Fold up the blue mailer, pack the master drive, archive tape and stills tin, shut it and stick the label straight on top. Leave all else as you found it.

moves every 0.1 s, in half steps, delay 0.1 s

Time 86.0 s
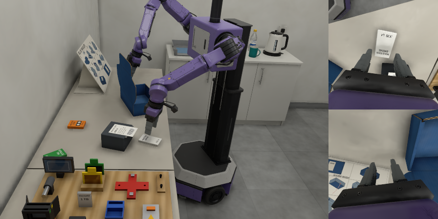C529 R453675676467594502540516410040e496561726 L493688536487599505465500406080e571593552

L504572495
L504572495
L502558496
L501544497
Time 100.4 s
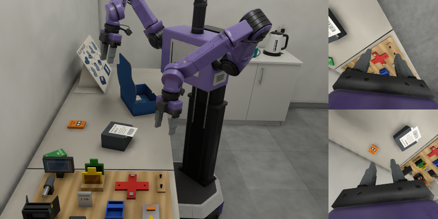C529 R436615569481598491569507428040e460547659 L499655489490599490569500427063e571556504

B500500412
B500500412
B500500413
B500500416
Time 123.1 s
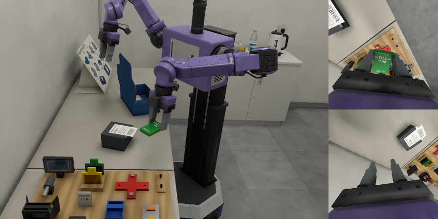C529 R438615565481598491571507430040e458547651 L504648479489599489575500433051e595581490

R498500504 L497500502 B500500519
B498500507
R496500505 L495500503 B491500501
B480500499
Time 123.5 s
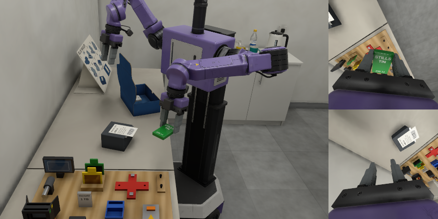C529 R441616560482598490574507433040e457547649 L511648477490599488578500437051e599581492

B468500500
B456500500
B446500500
B438500500
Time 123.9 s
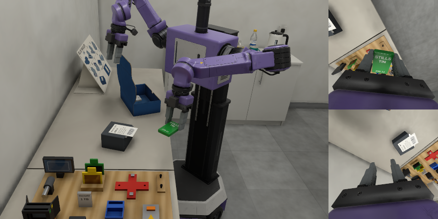C529 R450616570482598490574507433040e468547661 L520648486490599488578500437051e610581504

B433500500
B429500500
B428500500
B430500500
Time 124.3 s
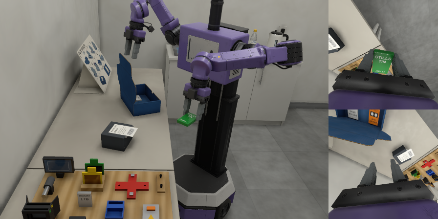C529 R467616587482598490574507433040e483547675 L537648503490599488578500437051e625581518

B434500500
L499500498 B439500500
B447500501
B457500501
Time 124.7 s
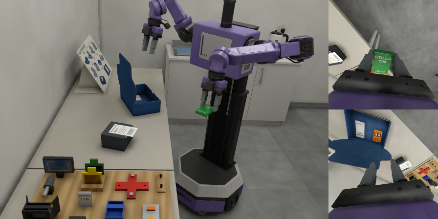C529 R489615608482598489574507433040e506547698 L558648525490599488578500437051e648581541

B469500500
B481500500
B492500498
B499500490
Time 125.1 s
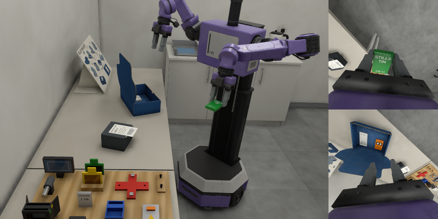C529 R497615616482598489574507433040e512547704 L567647533490599488578500437051e654581548

B501500475
L496500501 B501500459
R499498506 B500500445
B500500434
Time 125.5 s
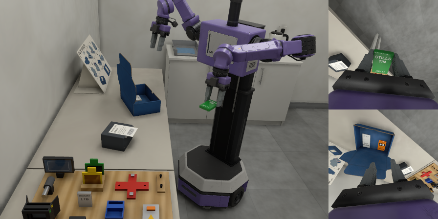C529 R493616622481598491570507429040e514547710 L558648534489599489574500433051e647581545

R499500506 L498498504 B499500426
B500500422
L498500501 B500500422
B500500426
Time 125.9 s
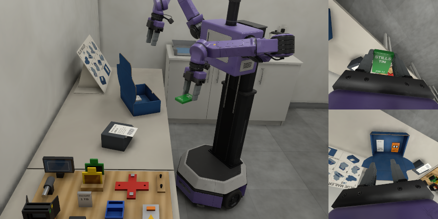C529 R486615650480598495553507415040e527547732 L529648550487599491557500418051e614581540

B500500434
B500500445
B500500458
L502500496 B500500473
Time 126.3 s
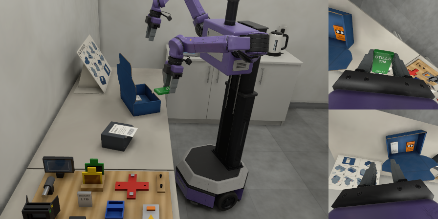C529 R484616672479598498537506407040e538547745 L509648567486599493542500409051e593581541

R502498496
R501498494 L504500495
hold
hold
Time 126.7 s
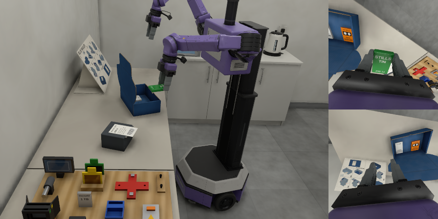C529 R484615676479598499534506406040e540547746 L506648570486599494539500408051e590581541

hold
hold
L497502507
L487514538
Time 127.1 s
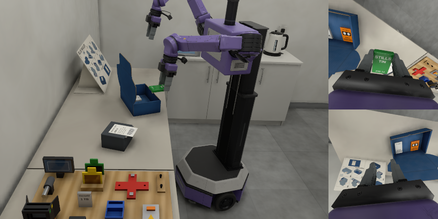C529 R484615676479598499534506406040e540547746 L506648569485599494539500408051e591581541

L473528574
L461540606e417482542
L455546625e404486551
L454548631e400492559
